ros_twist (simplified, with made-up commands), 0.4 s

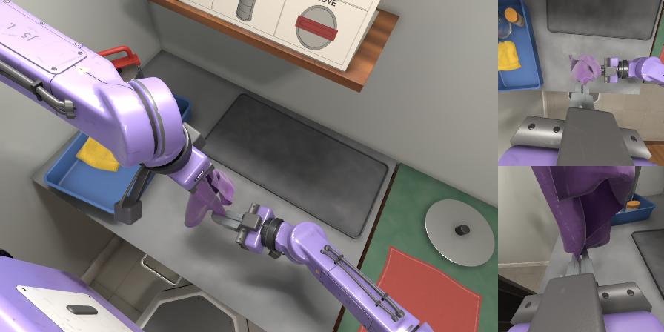R 367 68 123, -17 92 -34, 98 18 0, 6. L 351 97 349, 21 -1 -98, -8 -100 -1, 2. Base. Camera 219 -79 798, 40 22 -89, 55 -84 4

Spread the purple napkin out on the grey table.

right_twist: {linear: {x: 0.000, y: 0.000, z: 0.000}, angular: {x: 0.00, y: 0.00, z: 0.00}}
right_gripper: {position: 0.004}
left_twist: {linear: {x: 0.000, y: 0.000, z: 0.000}, angular: {x: 0.00, y: 0.00, z: 0.00}}
left_gripper: {position: 0.000}
cmd_vel: {linear: {x: 0.000, y: 0.000}, angular: {z: 0.000}}
